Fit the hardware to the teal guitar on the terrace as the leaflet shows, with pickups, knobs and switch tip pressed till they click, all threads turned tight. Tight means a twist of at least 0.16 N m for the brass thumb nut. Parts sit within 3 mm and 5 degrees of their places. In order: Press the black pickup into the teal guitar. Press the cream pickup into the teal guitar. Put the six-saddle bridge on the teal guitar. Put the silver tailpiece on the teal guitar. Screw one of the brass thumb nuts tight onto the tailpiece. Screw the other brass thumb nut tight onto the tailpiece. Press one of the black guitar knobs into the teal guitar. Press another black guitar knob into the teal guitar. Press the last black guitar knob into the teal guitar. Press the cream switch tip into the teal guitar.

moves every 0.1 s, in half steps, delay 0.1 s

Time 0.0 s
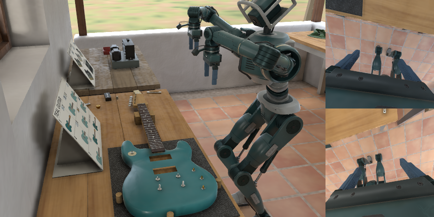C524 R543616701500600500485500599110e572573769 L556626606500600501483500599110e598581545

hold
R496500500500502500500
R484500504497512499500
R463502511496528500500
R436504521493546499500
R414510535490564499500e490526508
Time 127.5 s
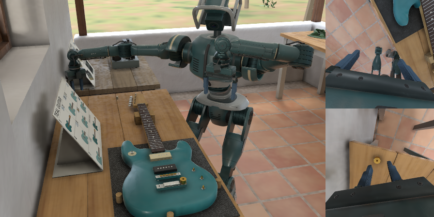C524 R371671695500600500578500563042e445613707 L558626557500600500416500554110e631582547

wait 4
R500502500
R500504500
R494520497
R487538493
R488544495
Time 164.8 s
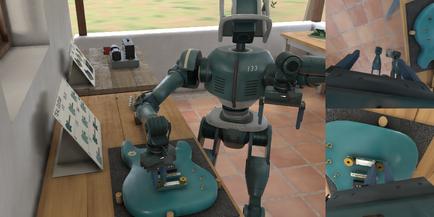C524 R494667467500600501413500450020e483628539 L597626490500600500405500531110e670581499

hold
hold
R498500501502500499510
hold
hold
hold
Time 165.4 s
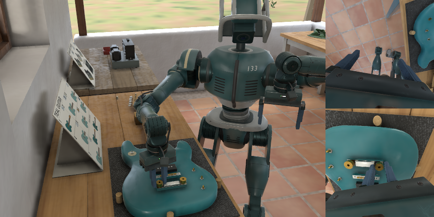C524 R494667467501600501412501453030e483628539 L597626490500600500405500531110e670581499

R502500499500474500500
R502500499498434501500
R500500500498404501500
R500500500497392499500
R500500500499390498500
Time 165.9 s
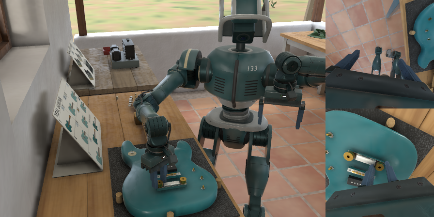C524 R494667467500600501438501422030e482627539 L597626490500600500405500531110e670581499

R500500500499392498500
R500498500497392499500
R500500500497392499500
R500500500497390499500
R500500500498392501500
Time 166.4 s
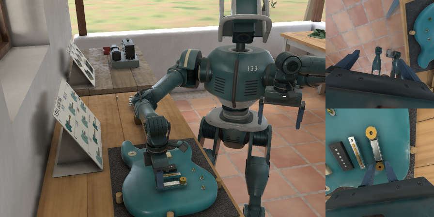C524 R494667467501600501530501405030e481624539 L597626490500600500405500531110e670581499

R500500500498392501500
R500500500497392499500
R500500500499390498500
R500500500499390498500
R500500500497392499500e498500501
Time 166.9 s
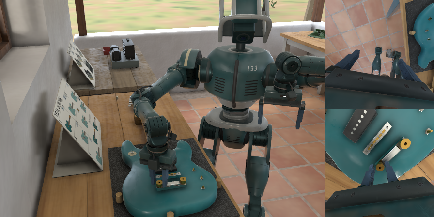C524 R494667467500600501596500472030e480621539 L597626490500600500405500531110e670581499

R500500500497392499500
R500500500497392499500
R500498500498390501500
R500500500498390501500
R502500499499392498500
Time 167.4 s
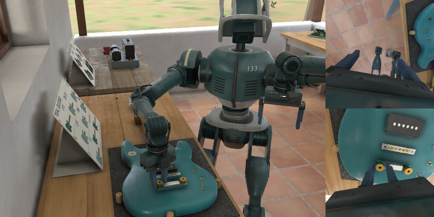C524 R494667467500600501569499572030e479620539 L597626490500600500405500531110e670581499

R500500500499392498500
R500500500497392499500
R500500500497390499500
R500500500499390498500
R500500500500414500500
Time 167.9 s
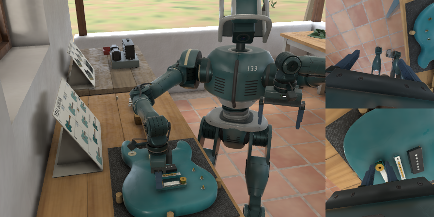C524 R494667467501600501489499599030e479618540 L597626490500600500405500531110e670581499

R500500500500458500500
R502500499500488500500
R500500500
R500500500500500500470
hold
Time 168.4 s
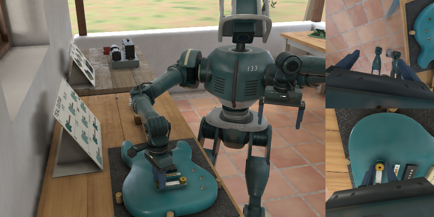C524 R494667467501600501451499587030e479618539 L597626490500600500405500531110e670581499

hold
hold
hold
hold
R500500500500524500500
R500500500501564502500
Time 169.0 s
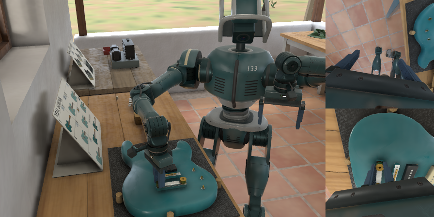C524 R494667467501600501451499587020e479618539 L597626490500600500405500531110e670581499

R500500500501594502500
R500500500503604501500
R500500500503606501500
R498500501503606501500
R498500501503606501500e505514497
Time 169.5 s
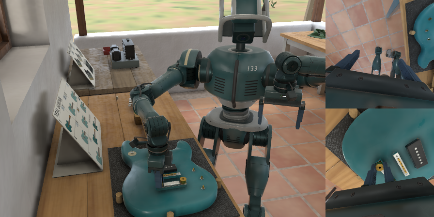C524 R494667467500600501526499597020e479619539 L597626490500600500405500531110e670581499

R498500501503606501500
R500500500503606501500
R500500500503606501500
R500500500504606498500
R498500501502604499500
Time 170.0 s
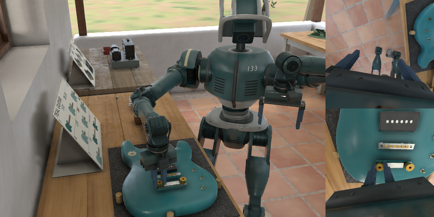C524 R494667467500600500594500535020e479621539 L597626490500600500405500531110e670582499

R498500501503606501500
R498500501503606501500
R498500501503606501500
R498500501502606499500
R498500501503606501500
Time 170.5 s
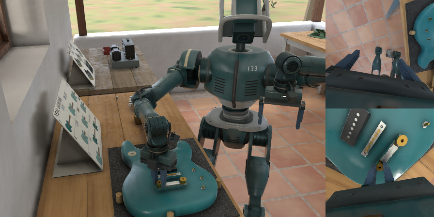C524 R494667467500600501583500444020e480623539 L597626490500600500405500531110e670582499

R498500501503606501500
R498500501503606501500
R498500501503606501500
R498500501503608501500
R500500500503608501500
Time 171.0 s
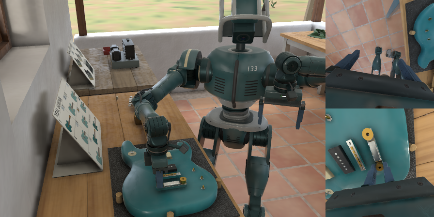C524 R494667467500600501504501400020e481625539 L597626490500600500405500531110e670582499

R500500500502586499500e508514498
R502500499500546500500
hold
hold
hold
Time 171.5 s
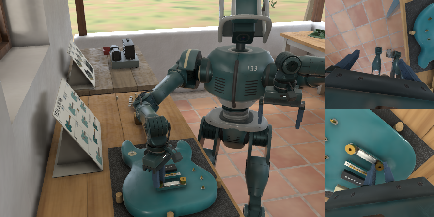C524 R494667467500600501448501414021e482627539 L597626490500600500405500531110e670582499

R500500500500500500512
hold
hold
hold
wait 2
R497468504
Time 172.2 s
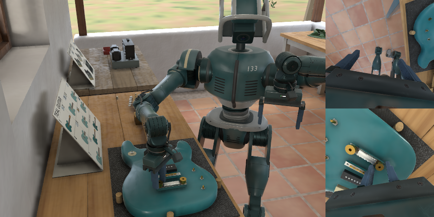C524 R494667467500600501448501414033e482627539 L597626490500600500405500531110e670582499

R493438515500500500512
R478436548502494504500e455470529
R462462580504488507500e424468562
R452482599504486507500e411460583
R450492605506486506500e417456591
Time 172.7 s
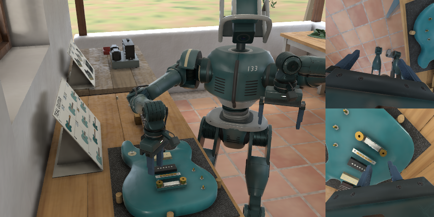C524 R490657476497600501451500413045e473621545 L597626490500600500405499531110e670582499

R451498607507488508500e430462593
R451500607507488508500e441474596
R450500605506486506500
R450502605504486507500
R450502605504486507500
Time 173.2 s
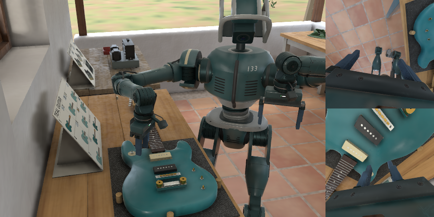C524 R477655503490599504462500407045e455613569 L597626490500600500405499531110e670582499

R449502603505486509500
R449500603505486509500
R449500603503486510500
R449500603502486508500
R449502603502486508500
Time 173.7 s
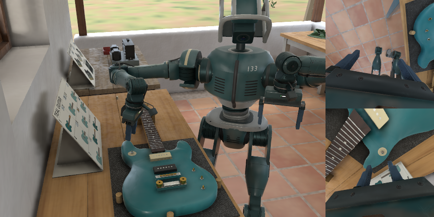C524 R464655530482598505474500403045e449611597 L597626490500600500405499531110e670582499

R448500601502486508500
R450498600503488510500
R450500600503488510500
R450500600502486508500
R448500601502486508500
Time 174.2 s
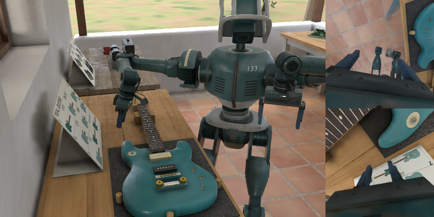C524 R449655559473596504487500401045e458605635 L597626490500600500405499531110e670582499

R447500599500486509500
R447500599500488509500e576484597
R446498598500488509500
R446498598500486509500
R444498597500486509500
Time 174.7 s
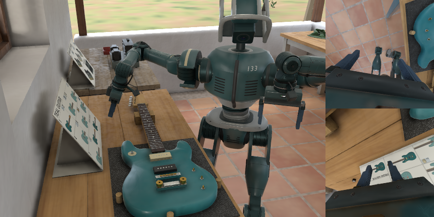C524 R437655583467594501498500400045e473601655 L597626490500600500405499531110e670581499

R444498597500486509500
R443498595499486510500e570506544
R440500594499486510500e560512535
R436500592499486510500e545516523
R433498589500486509500
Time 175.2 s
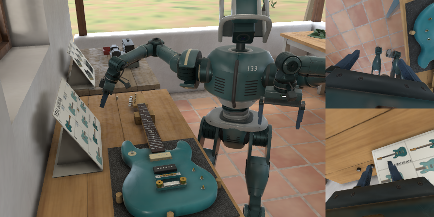C524 R421655611459591495512500401045e494601670 L597626490500600500405499531110e670582499

R428498585499488510500
R421498580499488510500
R413498570499486510500e480524493
R403498551499486510500e458528482
R395500533499486510500e441528471
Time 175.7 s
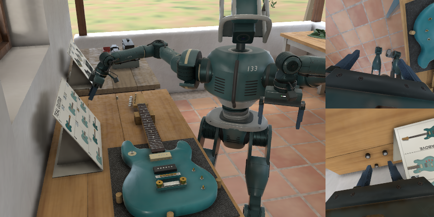C524 R400655632453588488524500403045e492606669 L597626490500600500405499531110e670581499

R389504510498486508500
R388512495498486508500
R393528483497486511500
R406546478497488511500
R436556483498490508500
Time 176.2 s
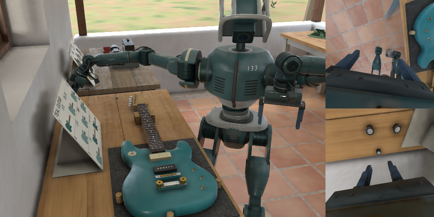C524 R375658634450584481535500406045e476611659 L597626490500600500405499531110e670581499

R466556489498492505500
R488546495e492528486
R497532495e497520495
R501518497
R501508497
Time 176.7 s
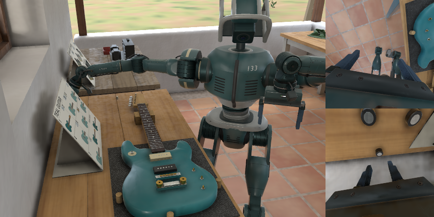C524 R366670631448582476541500409045e469618651 L597626490500600500405500531110e670582499

hold
hold
R500500500
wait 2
R496520493
R493540488
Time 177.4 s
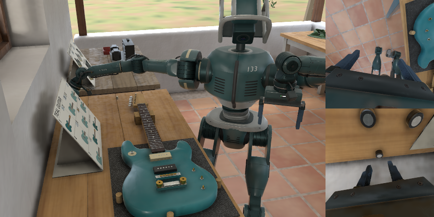C524 R366672631448582477541500409045e469618651 L597626490500600500405500531110e670582499

R494542489
R498534496
R500526500
R501520502
R500512500
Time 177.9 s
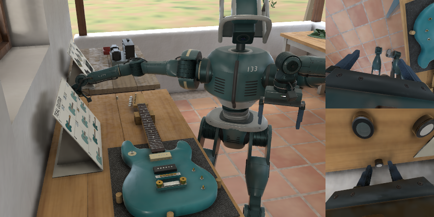C524 R365681629448582476541500409045e467621648 L597626490500600500405500531110e670582499

hold
hold
R500500500500500500460
R500500500500500500460
R500500500500500500460
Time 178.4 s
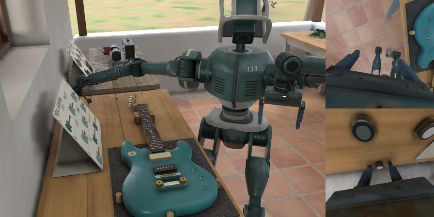C524 R365682629448582477541500409039e467621648 L597626490500600500405500531110e670582499

R500500500500500500465
hold
hold
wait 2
R500466500
R504430503500498500500
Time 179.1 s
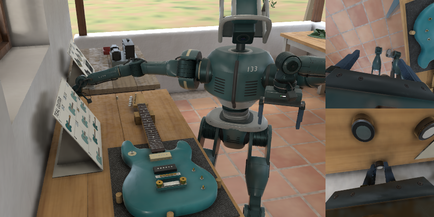C524 R365682629448582477541500409023e467621648 L597626490500600500405500531110e670582499

R515406510500484500500e516480521
R527404520500472500500
R544416535500466500500
R564434547501464502500
R586454544499462503500
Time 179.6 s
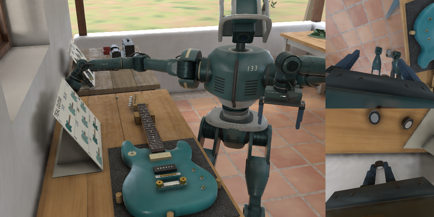C524 R370661633452582469555500416023e472616654 L597626490500600500405500531110e670581499

R600474529498462501500
R606490497500464500500e573516549
R605498467499464498500e567522539
R600502441499462498500
R596502429499462498500
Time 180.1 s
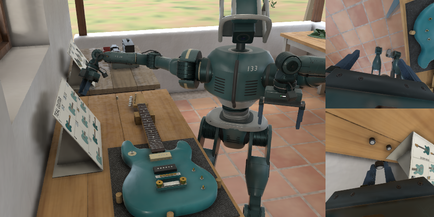C524 R395654637464582455578501438023e489618667 L597626490500600500405500531110e670582499

R591504421499462498500
R589504417499462498500
R585502415499462498500e519514506
R583502414499464498500e513516502
R580502413499464498500
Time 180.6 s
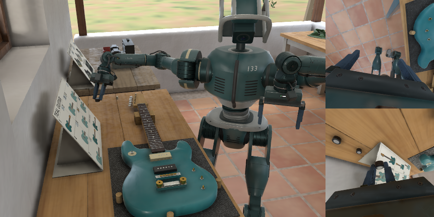C524 R420654615482582445595501470023e500621671 L597626490500600500405500531110e670582499

R579502411499462498500
R579502411499462498500
R577502412500464500500e485504494
R578500414498464501500e478508489
R578500414497464499500e468506483
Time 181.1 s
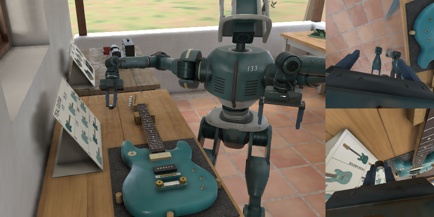C524 R438654594499582443600500499023e498621671 L597626490500600500405500531110e670582499

R576500413499464498500e461500483
R574500414500464500500e449496473
R575500416500464500500e444494469
R575500416499464498500e440494465
R575500416499464498500e431490453
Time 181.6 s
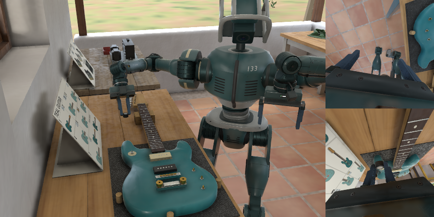C524 R458654572518582445595500531023e487621665 L597626490500600500405500531110e670582499

R573500417500464500500e425486443
R573500417500466500500e423480435
R572500415499466498500e422478420
R572500415499464498500e423476410
R570498416498464501500e428470398
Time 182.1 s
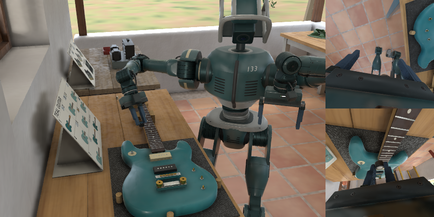C524 R478654549535582454580499560023e467617649 L597626490500600500405500531110e670582499

R571500418498464501500
R573498417499466498500
R571498418499466498500
R570498416500466500500
R570500416500464500500
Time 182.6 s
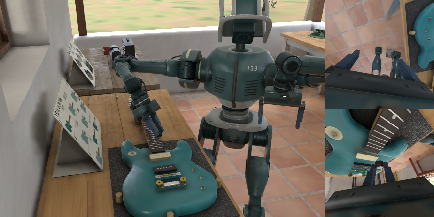C524 R498654525549582469554500584023e450607611 L597626490500600500405500531110e670581499

R570500416497464499500e498470360
R569500417497466499500e509476367
R569500417497466499500e523484367
R570508419500464500500
R564516422500466500500
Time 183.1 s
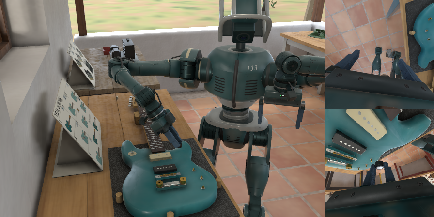C524 R515654506556581484528500596023e452602581 L597625490500600500405500531110e670581499

R549526439499474498500
R530534463497482499500
R511534483
R502528495498498501500
R499518498500500500500
